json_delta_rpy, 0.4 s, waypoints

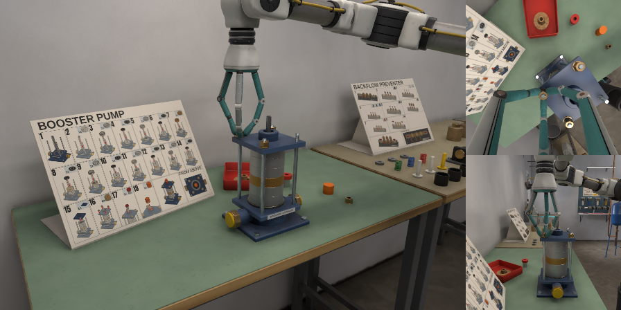R 540 253 231, 0 0 -100, -96 -27 0, 13, tips 0 -13 198, 11 6 199, -11 7 198. Camera -149 811 458, 75 -58 -31, -61 -79 1

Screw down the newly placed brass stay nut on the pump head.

{"arm": {"position": {"x": 0.6, "y": 0.2, "z": 0.7}, "rotation": {"roll": 0.0, "pitch": 0.2, "yaw": -60.6}, "grip": 0.00, "thumb": {"thumb_x": 0.0, "thumb_y": 16.0, "thumb_z": -5.2}, "index": {"index_x": -21.4, "index_y": -12.0, "index_z": -9.5}, "middle": {"middle_x": 18.0, "middle_y": -10.9, "middle_z": -7.8}}}
